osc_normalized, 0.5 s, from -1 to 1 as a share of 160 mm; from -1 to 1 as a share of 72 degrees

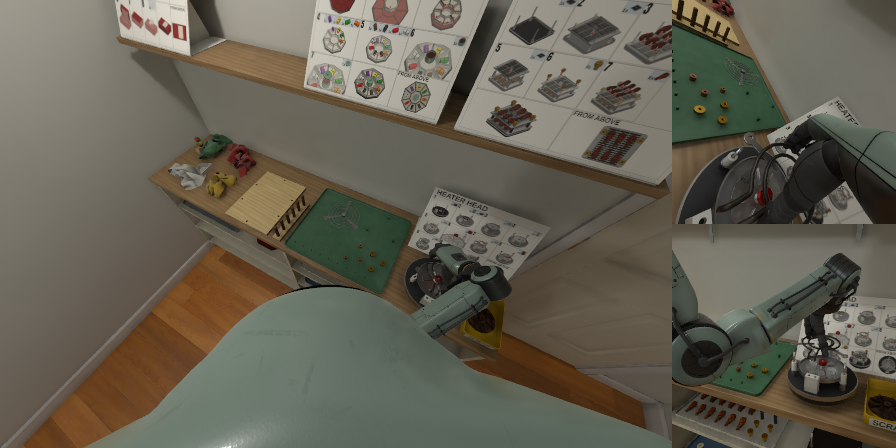R 387 -417 1030, 4 -11 -99, 100 2 3, 108, tips 19 -10 148, 26 116 150, 5 119 150, -16 117 146. Base. Camera 100 -7 1807, 56 -5 -83, -10 -100 0

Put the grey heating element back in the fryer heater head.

[-0.031, -0.014, 0.001, 0.000, 0.000, 0.000, -0.61, 0.011, 0.002, -0.002, 0.000, 0.000, 0.000, 0.000, 0.000, 0.000, 0.000, 0.000, 0.000, 0.000, 0.000, 0.000]
